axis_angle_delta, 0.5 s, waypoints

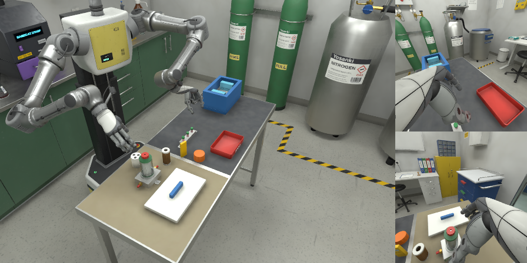R 603 -302 229, 26 46 -85, 87 -50 0, 104, tips 9 -10 133, 25 112 135, 7 113 135, -11 113 131. L 626 108 185, 49 0 -87, 0 -100 0, 36, tips 13 -15 134, 17 -87 135, 7 -47 80, -11 -44 71. Base. Camera 1391 -816 937, -51 62 -60, 77 64 0

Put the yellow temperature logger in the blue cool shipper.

right position: 0.0 0.0 0.0; rotation: 0.32 -0.87 -0.37 0.1; ring: 0.0 0.0 0.0
left position: 4.2 -15.3 -3.7; rotation: -0.03 -0.04 -1.00 4.5; gripper: 3.7; thumb: 0.0 0.0 0.0; index: 0.0 -0.1 0.0; middle: 0.0 0.0 0.0; ring: 0.0 0.0 -0.1
base: 0.0 0.0 0.0
